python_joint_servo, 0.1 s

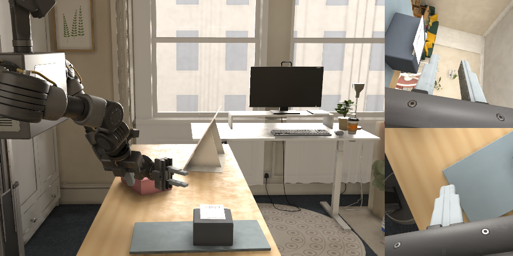R joints 94 57 -110 122 -42 2 -107, 458 -217 189, 11 54 -83, 98 -19 1, 0. L joints 26 7 -60 85 18 -11 -66, 614 -82 152, 80 -59 0, 0 0 100, 30. Torso joints 843. Base. Camera 703 -1385 603, -5 98 -20, 100 5 0
right.servo_j([1.640, 0.991, -1.926, 2.121, -0.729, 0.040, -1.866])
right.gripper.move(0.000)
left.servo_j([0.461, 0.125, -1.045, 1.479, 0.317, -0.198, -1.152])
left.gripper.move(0.030)
torso.move(0.843)
base.move(0.000, 0.000, 0.000)

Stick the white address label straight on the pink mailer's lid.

right.servo_j([1.674, 1.060, -1.932, 2.158, -0.782, 0.073, -1.889])
left.servo_j([0.474, -0.022, -1.041, 1.216, 0.392, -0.083, -1.172])
